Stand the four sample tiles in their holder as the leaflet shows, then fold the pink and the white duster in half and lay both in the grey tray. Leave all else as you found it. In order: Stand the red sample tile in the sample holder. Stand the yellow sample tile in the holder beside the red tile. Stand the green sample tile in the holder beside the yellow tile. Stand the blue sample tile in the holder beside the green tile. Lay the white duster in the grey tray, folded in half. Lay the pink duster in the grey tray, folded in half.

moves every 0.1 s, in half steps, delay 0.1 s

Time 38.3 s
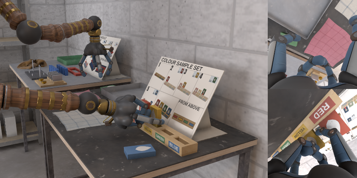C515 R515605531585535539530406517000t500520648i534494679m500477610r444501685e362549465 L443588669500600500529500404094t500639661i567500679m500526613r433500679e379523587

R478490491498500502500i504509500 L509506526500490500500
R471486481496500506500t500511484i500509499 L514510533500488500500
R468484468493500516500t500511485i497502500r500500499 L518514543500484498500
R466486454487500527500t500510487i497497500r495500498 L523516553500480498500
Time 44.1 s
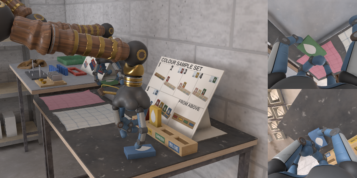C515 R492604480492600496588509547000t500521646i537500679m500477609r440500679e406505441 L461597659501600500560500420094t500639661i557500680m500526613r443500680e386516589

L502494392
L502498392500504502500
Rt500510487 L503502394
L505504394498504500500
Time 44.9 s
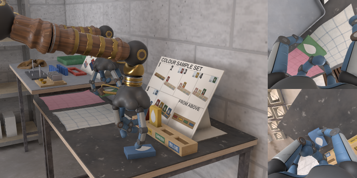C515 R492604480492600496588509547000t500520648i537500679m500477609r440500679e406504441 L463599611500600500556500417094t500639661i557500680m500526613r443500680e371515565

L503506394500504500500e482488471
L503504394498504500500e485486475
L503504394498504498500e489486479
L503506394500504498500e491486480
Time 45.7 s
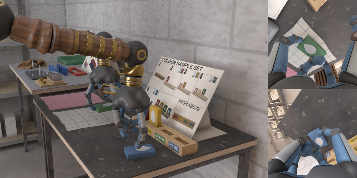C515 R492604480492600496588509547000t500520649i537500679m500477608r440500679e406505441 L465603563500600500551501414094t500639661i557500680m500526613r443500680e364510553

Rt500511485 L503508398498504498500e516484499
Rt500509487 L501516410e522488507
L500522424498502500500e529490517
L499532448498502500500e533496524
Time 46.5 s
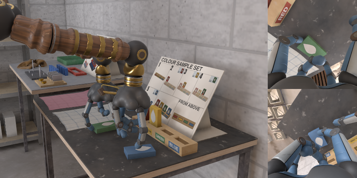C515 R492604480492600496588509547000t500520648i537500679m500477608r440500679e406504441 L467614535500600500548500412094t500639661i557500680m500526613r443500680e370506556

L498504500
hold
hold
hold
Rt500509487
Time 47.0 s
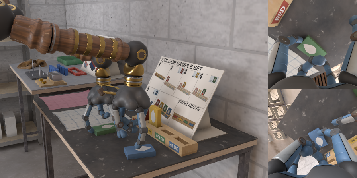C515 R492604480492600496588509547000t500521647i537500679m500477609r440500679e406505441 L467616535500600500548500412094t500639661i557500680m500526613r443500680e371507558

hold
Rt500510487
Rt500510486 L494494502
L494494504
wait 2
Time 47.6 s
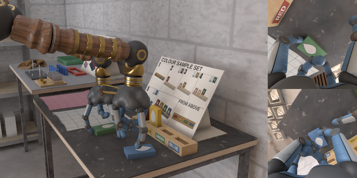C515 R492604480492600496588509547000t500520647i537500679m500477608r440500679e406505441 L467616535500600500548500412094t500639661i557500680m500526613r443500680e371507557

hold
hold
Li511500500r489500500
hold
Rt500510487m500498502 Li512500501r488500501
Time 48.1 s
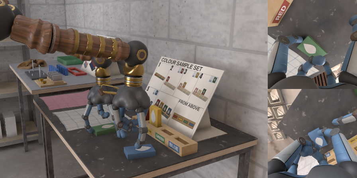C515 R492604480492600496588509547000t500521647i537500679m500477609r440500679e406505441 L467616535500600500548500412094t500639661i561500680m500526613r439500680e371507557

Li506500500r494500500
Li501500499r499500499
Li498500499r502500499
Li498500499r502500499
Rt500509487
hold
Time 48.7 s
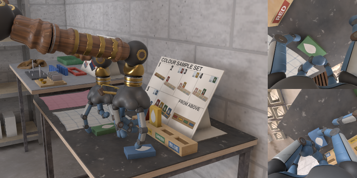C515 R492604480492600496588509547000t500521646i537500679m500477609r440500679e406505441 L467616535500600500548500412094t500639661i567500679m500526613r433500679e371507557

hold
Rt500510487 L496490502
L496482502
L494470504
L491460513
R492496508 L481460529502504500500
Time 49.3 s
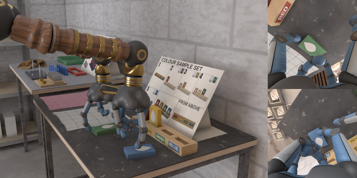C515 R492604480492600496588509547000t500520648i537500679m500477608r440500679e406505441 L466612535500600499548499412094t500639661i567500679m500526613r433500679e369507555

R489496521500500502500 L471466550502506498500
R482498539498500504500t500509487 L460478570502508498500e449520479
R475498555496500506500 L450490587504510498500e447526485
R468496576494500508500 L447498595506512498500e448534493
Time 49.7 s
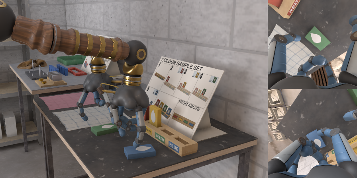C515 R490604484491599495588511547000t500521646i537500679m500477609r440500679e407505442 L461605545502600500544499410094t500639661i567500679m500526613r433500679e358509549

R463496590493498512500t500510487 L445498597504512498500
R459498596493498512500 L445498599504512498500
R457498598493500512500e539508554 L445498599506512498500
R457496600493500512500e541506560 L445498597506510498500
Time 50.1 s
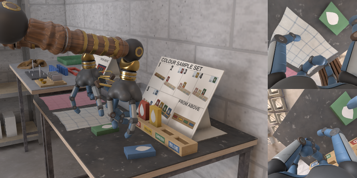C515 R483603502483598491586519547000t500521648i537500679m500477608r440500679e413508450 L450604566505600501536499407094t500639661i567500679m500526613r433500679e344518548

R457496600493500512500e537510566 L445496595504510498500
R459500596495500512500e536512568 L445498597504512500500
R461504590495500512500t500509487 L447498595504512500500
R468512576495500512500 L452498585504510498500
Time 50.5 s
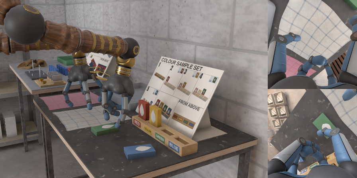C515 R474603524474595485584530546000t500521646i537500679m500477609r440500679e420509463 L439604587508600504527501404094t500639661i567500679m500526613r433500679e334527551

R475518559497500510500 L460498572502508498500
R482522539498500506500t500510487 L471498550502506500500
R489524521498500504500 L481498529
R494518508 L491498513
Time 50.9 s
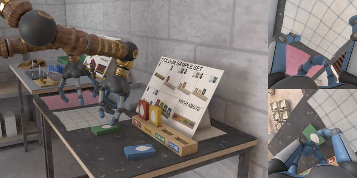C515 R468607537467593482581538545000t500521647i537500679m500477608r440500679e424513475 L430603602510599504521502402094t500639661i567500679m500526613r433500679e328533556

R496512502
hold
hold
Rt500509487
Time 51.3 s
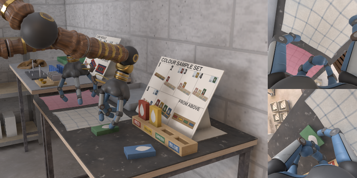C515 R468610538466592482581539544000t500521647i537500679m500477609r440500679e424514477 L430603604510599505521503402094t500639661i567500679m500526613r433500679e328534556

hold
hold
hold
Rt500510487 L498500500
Rt500510486
L498500500
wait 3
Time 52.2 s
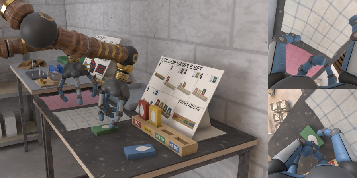C515 R468610538466592482581539545000t500521646i537500679m500477608r440500679e424514477 L430603604510599505521503402094t500639661i567500679m500526613r433500679e328534556

R498506500
R498514498498500500500
R498520498e505500514
R500524498t500510487
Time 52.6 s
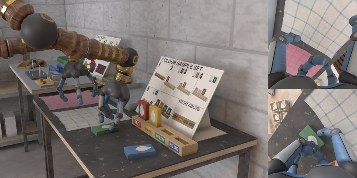C515 R467613537466592481581539544000t500521646i537500679m500477608r440500679e424515478 L430603603510599505521503402094t500639661i567500679m500526613r433500679e328534557

R500518500
R498510500
R498504500
hold
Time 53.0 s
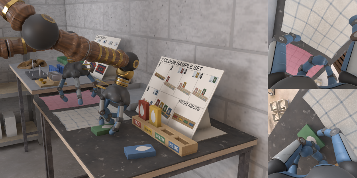C515 R468617537466592481581539544000t500521647i537500679m500477608r440500679e424515480 L430603604510599505521503402094t500639661i567500679m500526613r433500679e328533557

Rt500509488
Rt500509488
Ri494500501r507500501
Rm500498502r505500502
Ri494500501r506500502
Ri494500500r507500500
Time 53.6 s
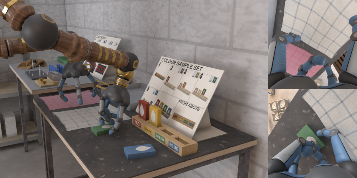C515 R468617537466592481581539544000t500521647i533500680m500477608r444500680e424515480 L430603604510599505521503402094t500639661i567500679m500526613r433500679e328533557

Rt500510486r509500500
Ri494500500r509500499
Ri494500500r509500499
Ri494500500r510500499
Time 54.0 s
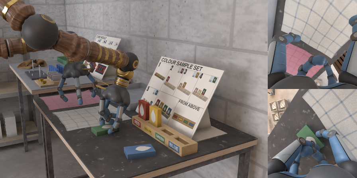C515 R468617537466592481581539544000t500521646i530500681m500477608r453500680e424515480 L430603604510599505521503402094t500639661i567500679m500526613r433500679e328533557

Ri492500498
Ri489500496r509500498
Ri487501495
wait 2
R496494500
R498488500502500498500
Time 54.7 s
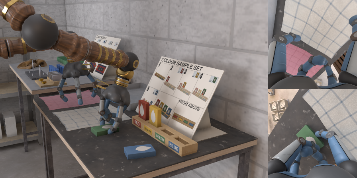C515 R468617537466592481581539544000t500521648i528500682m500477608r453500681e424515480 L430603604510599505521503402094t500639661i567500679m500526613r433500679e328533557

R502476498504500492500
R508464494507500484500
R519456485515500473500
R531452476520500463500e459490410
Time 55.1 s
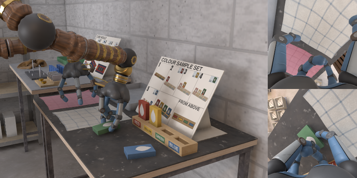C515 R469612536472595484583532545000t500521646i528501682m500477608r453500681e422515473 L430603604510599505521503402094t500639661i567500679m500526613r433500679e328533556

R544454466526500455500e443494401
R554462459529500450500e423506402
R562468455531500446500e405518411
R568470454531500442500e392528423
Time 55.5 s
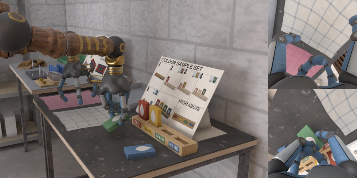C515 R480604530504600502588496548000t500521647i528501682m500477608r453500681e409514452 L430603603510599505521503402094t500639661i567500679m500526613r433500679e328534556

R570470454533500440500e385536440
R570472452533500440500e384542456
R570474452533500440500e393544476
R568476454533500442500e409542491
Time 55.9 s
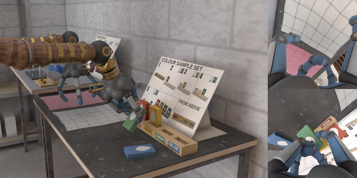C515 R497597520545586524575449541000t500521646i528500682m500477608r453499681e385521438 L430603603510599505521503402094t500639661i567500679m500526613r433500679e328534557

R568480460531500444500e438534503 L498500502
R564488469527502447500
R561498479524502455500
R554508489520500463500
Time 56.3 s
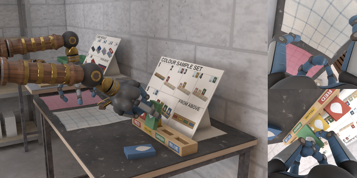C515 R513592512574554541548416526000t500521647i528500682m500477608r453499681e371528438 L430603604510599505521503402094t500639661i567500679m500526613r433500679e328534557

R542512496515502471500
R528516503509502482500
R514514509505500490500
R504508506
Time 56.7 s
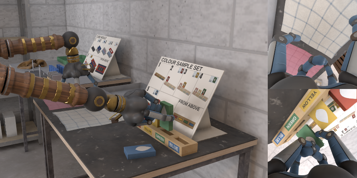C515 R523594511583533546529406516000t500521646i527499682m500477608r453498681e378528441 L430604604510599505521503402094t500639661i567500679m500526613r433500679e328534557

R498504502
hold
hold
R498498502
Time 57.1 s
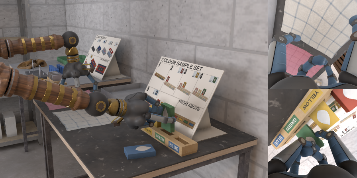C515 R524596511583531546527405515000t500521647i527499682m500477608r453498681e379528442 L430604604510599505521503402094t500639661i567500679m500526613r433500679e328534557

R496502502498500498500
R494506502498500496500
R494512502500500496500
R496518502
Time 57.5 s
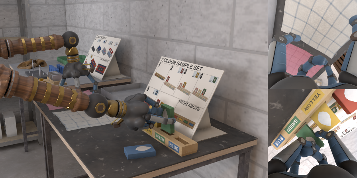C515 R524597511584530546526405515000t500521647i527499682m500477608r453498681e379529443 L430604604510599505521503402094t500639661i567500679m500526613r433500679e328534557

R498522502500500498500
R498522502
R498520504
R498516502
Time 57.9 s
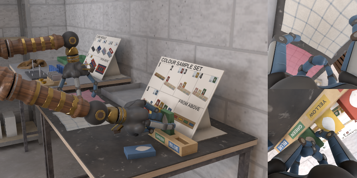C515 R524603512584529546525404515000t500521647i527499682m500477608r453498681e381529445 L430604604510599505521503402094t500639661i567500679m500526613r433500679e328534557

R498510502
hold
hold
hold
Ri506499500r490500501
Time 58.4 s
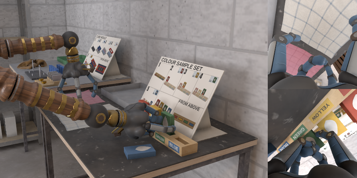C515 R524605512584529546525404515000t500521647i527501682m500477608r453499681e382530446 L430604604510599505521503402094t500639661i567500679m500526613r433500679e328534557

Ri506498500m500498502
Rr490500501
R496498502i506498500r491500500
Ri506499499r491500499
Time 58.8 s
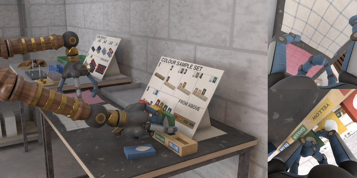C515 R524605511584529546525404515000t500521646i531499681m500477608r443499682e382530446 L430604604510599505521503402094t500639661i567500679m500526613r433500679e328534557

Ri506500499
Ri506502499
Ri504503499
Ri502504499
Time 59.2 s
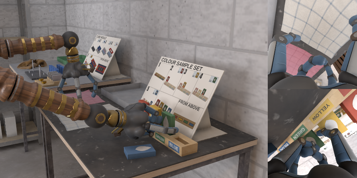C515 R524605512584529546525404515000t500521648i535499679m500477607r435500682e382530446 L430604604510599505521503402094t500639661i567500679m500526613r433500679e328534557

Rt500510486i499504500
Ri496503501
Rt500509488i494500501
Ri494498500
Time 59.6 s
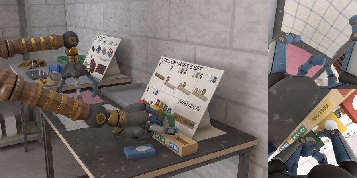C515 R524605512584529546525404515000t500521646i533503679m500477608r435500681e382530446 L430604604510599505521503402094t500639661i567500679m500526613r433500679e328534557

Ri497496500
Ri501497500r499500499
R494496498i503499501
R488494495t500510486i503501500r498500498
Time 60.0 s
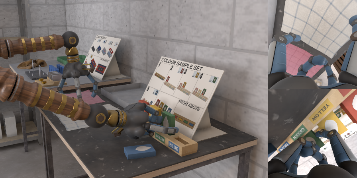C515 R524605512584529546525404515000t500521647i529499679m500477607r435500681e382530446 L430604604510599505521503402094t500639661i567500679m500526613r433500679e328534557

R479490489498500504500
R473488485497502512500
R469488478493502522500i501500500
R469488476490502533500t500509488
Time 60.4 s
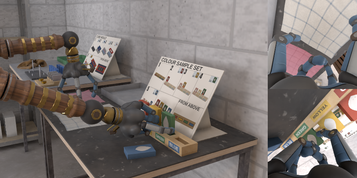C515 R520604509582535544531406517000t500521646i532500679m500477608r433500679e377530443 L430604604510599505521503402094t500639661i567500679m500526613r433500679e328534557

R472488471486502543500e512452457
R475490473483502553500e542432458
R479492473481502559500e576412462
R483492473479502561500
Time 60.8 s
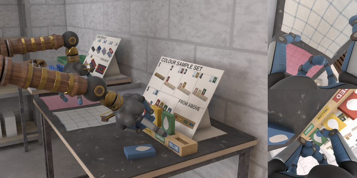C515 R513603502566565537561424525000t500521647i532500679m500477607r433499679e377521435 L430603604510599505521503402094t500639661i567500679m500526613r433500679e328534557

R483492473477504561500t500510486
R483490473477506561500
R483490475475508561500
R483492475473508559500t500509488e617432558
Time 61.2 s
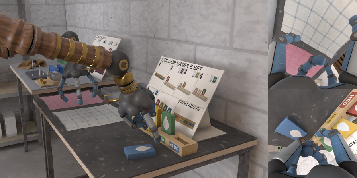C515 R508603495531592523588463530000t500521646i532500679m500477607r433499679e398502432 L430604604510599505521503402094t500639661i567500679m500526613r433500679e328534557

R485496477473508557500t500509488e614448578
R489500479473508555500e603468597
R489508483475506549500e594490611
R491514488478506543500e580506620
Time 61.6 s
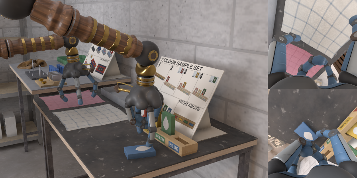C515 R504604489492600504596507528000t500521647i532500679m500477607r433499679e420491446 L430604604510599505521503402094t500639661i567500679m500526613r433500679e328534557

R494520494482504533500e560516615
R496522498487502523500t500510486e545520604
R498516500491502513500e528518577
R498510500494502506500e515514553
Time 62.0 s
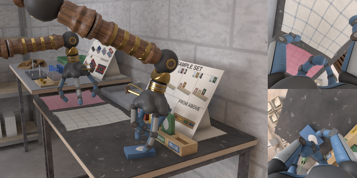C515 R502609487470595494592531523000t500521646i532500679m500477607r433500679e432493467 L430604604510599505521503402094t500639661i567500679m500526613r433500679e328534557

R496504500496500502500t500509488
hold
hold
hold
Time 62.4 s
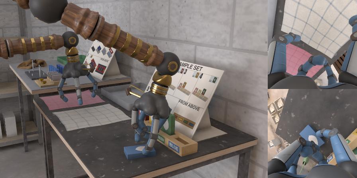C515 R502610486468594492592533522000t500521647i532500679m500477607r433500679e434495472 L430604604510599505521503402094t500639661i567500679m500526613r433500679e327534557

hold
Ri506500499r511500500
Rt500510486r510500500
Ri506500499r510500500
Ri508500500r509500500
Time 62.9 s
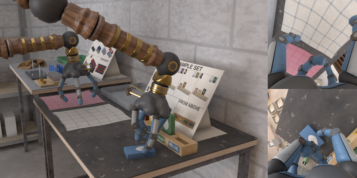C515 R502610486468594492592533522000t500521646i537500678m500477607r441500679e434495472 L430604604510599505521503402094t500639661i567500679m500526613r433500679e328534557

Rt500509488i508500501r509500500
Ri509500501r508500499
Ri507500501
hold
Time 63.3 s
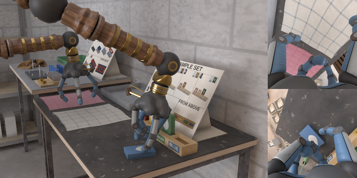C515 R502610486468594492592533522000t500521646i546500679m500477607r451500679e434495472 L430604604510599505521503402094t500639661i567500679m500526613r433500679e328534557

hold
R498502498
R500510494t500510486
R500518492
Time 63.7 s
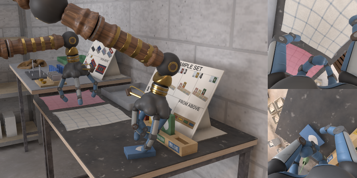C515 R503611486468594492592533522000t500521647i549500679m500476606r452500679e434495473 L430604604510599505521503402094t500639661i567500679m500526613r433500679e328534557

R500522492
R498520496t500509488
R496512500
R496502500
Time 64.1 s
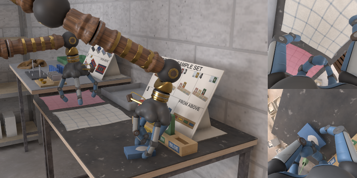C515 R503616484468594492592533522000t500521646i549500679m500477607r452500679e435498478 L430604604510599505521503402094t500639661i567500679m500526613r433500679e328534557

R496498500500500498500
hold
hold
Rt500510486
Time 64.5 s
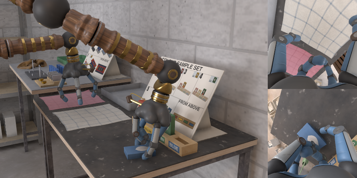C515 R503617484468595492592532522000t500521647i549500679m500477606r452500679e434499478 L430604604510599505521503402094t500639661i567500679m500526613r433500679e328534557

hold
R494494502
Rt500509488
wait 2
Ri495500501r505500501
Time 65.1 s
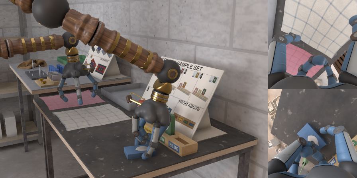C515 R503617484469595492592532522000t500521646i549500679m500477607r452500679e434499477 L430604604510599505521503402094t500639661i567500679m500526613r433500679e328534557

hold
Ri495500501r505500501
Rt500510486i494500501r506500501
Ri494500501r506500501
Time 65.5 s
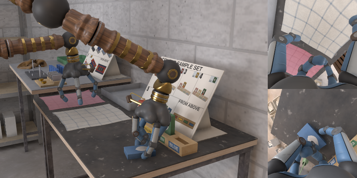C515 R503617484468595492592532522000t500521647i544500680m500476606r458500680e434499477 L430604604510599505521503402094t500639661i567500679m500526613r433500679e328534557

Ri493500500r507500500
Rt500509488i491500499r508501499
Ri491500498r509501498
R496496502i490500497r510501497
